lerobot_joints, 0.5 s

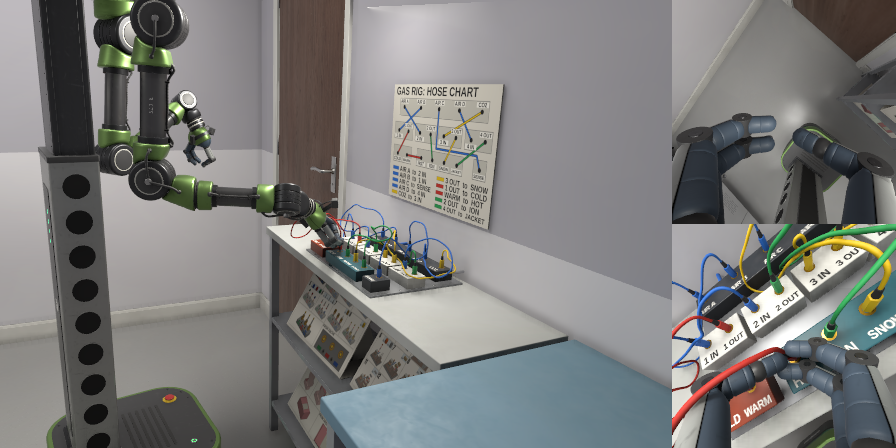R joints 26 -11 99 62 -51 63, 539 -343 912, 65 -20 -73, -55 -79 -27, 0, tips 0 -5 128, 12 9 130, -12 -1 127. L joints 26 -14 140 27 -110 100, 359 341 1057, 11 33 -94, 48 -84 -24, 16, tips 0 17 130, 12 -16 131, -12 -16 130. Torso joints 743. Base. Camera -287 -1556 1334, 54 81 -24, 84 -55 3
{"right_j1.pos": 25.9, "right_j2.pos": -11.3, "right_j3.pos": 98.8, "right_j4.pos": 62.4, "right_j5.pos": -51.1, "right_j6.pos": 63.1, "right_grip.pos": 0, "right_thumb_x.pos": 0.0, "right_thumb_y.pos": -5.3, "right_thumb_z.pos": 127.8, "right_index_x.pos": 11.5, "right_index_y.pos": 9.0, "right_index_z.pos": 130.4, "right_middle_x.pos": -11.5, "right_middle_y.pos": -0.5, "right_middle_z.pos": 127.4, "left_j1.pos": 25.9, "left_j2.pos": -14.1, "left_j3.pos": 140.4, "left_j4.pos": 27.2, "left_j5.pos": -109.5, "left_j6.pos": 100.2, "left_grip.pos": 13, "left_thumb_x.pos": 0.0, "left_thumb_y.pos": 17.1, "left_thumb_z.pos": 129.8, "left_index_x.pos": 11.5, "left_index_y.pos": -16.0, "left_index_z.pos": 130.7, "left_middle_x.pos": -11.5, "left_middle_y.pos": -16.1, "left_middle_z.pos": 130.5, "t1.pos": 742.9, "forward.pos": 0.0, "left.pos": 0.0, "turn_left.pos": 0.0}

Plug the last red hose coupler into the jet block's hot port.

{"right_j1.pos": 26.3, "right_j2.pos": -10.9, "right_j3.pos": 97.1, "right_j4.pos": 63.3, "right_j5.pos": -50.8, "right_j6.pos": 61.4, "right_grip.pos": 0, "right_thumb_x.pos": 0.0, "right_thumb_y.pos": 11.8, "right_thumb_z.pos": 113.7, "right_index_x.pos": 11.5, "right_index_y.pos": -8.0, "right_index_z.pos": 120.4, "right_middle_x.pos": -11.5, "right_middle_y.pos": -9.6, "right_middle_z.pos": 121.3, "left_j1.pos": 25.6, "left_j2.pos": -14.0, "left_j3.pos": 140.4, "left_j4.pos": 27.1, "left_j5.pos": -109.5, "left_j6.pos": 100.4, "left_grip.pos": 13, "left_thumb_x.pos": 0.0, "left_thumb_y.pos": 17.6, "left_thumb_z.pos": 130.0, "left_index_x.pos": 11.5, "left_index_y.pos": -15.5, "left_index_z.pos": 131.1, "left_middle_x.pos": -11.5, "left_middle_y.pos": -15.3, "left_middle_z.pos": 130.9, "t1.pos": 742.8, "forward.pos": 0.0, "left.pos": 0.0, "turn_left.pos": 0.0}
